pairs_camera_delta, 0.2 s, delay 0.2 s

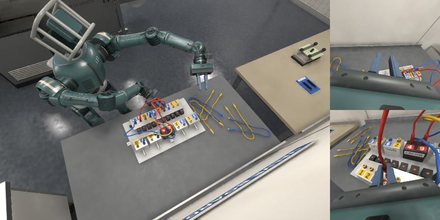R -8 -23 1143, 77 61 19, -48 76 -44, 11. L 196 -114 868, 9 99 -10, -99 8 -7, 23. Base. Camera 1955, 1 -50 -87

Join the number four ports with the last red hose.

R: position x=+0 y=+9 z=+18 rotation rx=+0.1 ry=-0.2 rz=+0.0 grip=-11 | base forward=+0 left=+0 turn_left=+0.0
